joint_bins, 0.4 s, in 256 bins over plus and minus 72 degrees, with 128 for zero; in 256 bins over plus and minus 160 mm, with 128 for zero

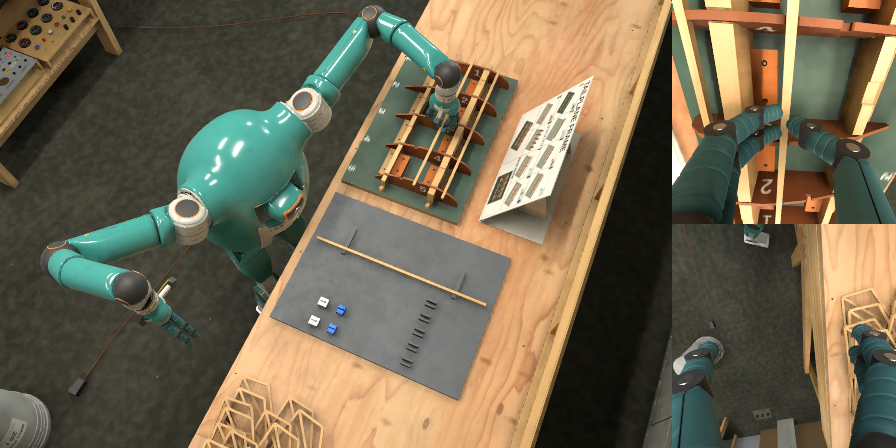R joints 101 131 -58 118 125 -110 10, 225 -455 236, 4 3 -100, 98 18 5, 126, tips 0 -75 146, 12 74 147, -12 74 147. L joints 113 122 -97 111 -76 91 -151, 311 523 99, 1 2 -100, -95 -30 -2, 2, tips 0 11 144, 12 -8 146, -12 -9 146. Torso joints 468. Base. Camera 911 -470 1681, -35 30 -89, 73 68 -6

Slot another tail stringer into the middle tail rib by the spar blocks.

128 128 128 128 128 128 128 255 128 128 128 128 128 128 128 128 128 126 128 126 129 127 125 128 0 128 128 128 128 128 128 128 128 128 128 128 128 128
